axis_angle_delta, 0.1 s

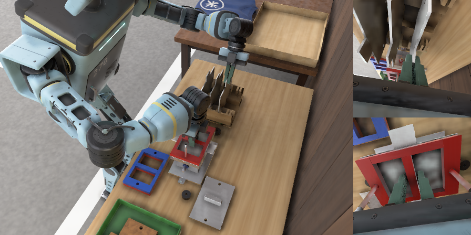R 505 -118 121, -1 -1 -100, 2 100 -1, 24. L 535 184 166, 0 -53 -85, 100 -2 1, 3. Base. Camera 714 -720 1005, -27 59 -77, 92 39 -2

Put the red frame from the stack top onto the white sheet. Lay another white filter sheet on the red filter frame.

right position: 0.0 0.0 0.1; gripper: 3.6
left position: 0.0 0.0 0.0; rotation: -0.88 -0.47 0.07 0.1; gripper: 0.0
base: 0.0 0.0 0.0
